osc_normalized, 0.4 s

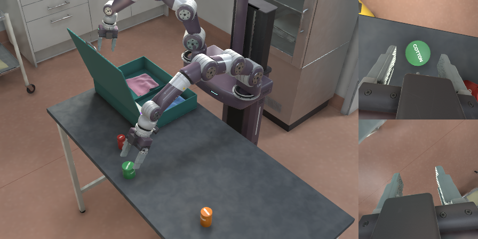R 386 -521 127, 20 -9 -98, 89 -40 22, 60. L 715 190 84, 52 1 -85, 1 -100 0, 76. Base. Camera 1283 1208 1317, -47 -58 -66, -78 63 0

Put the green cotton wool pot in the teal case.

[0.000, 0.000, 0.000, 0.000, 0.000, 0.000, -0.29, 0.018, 0.000, -0.031, 0.001, 0.003, 0.000, -0.55, 0.000, 0.000, 0.000]
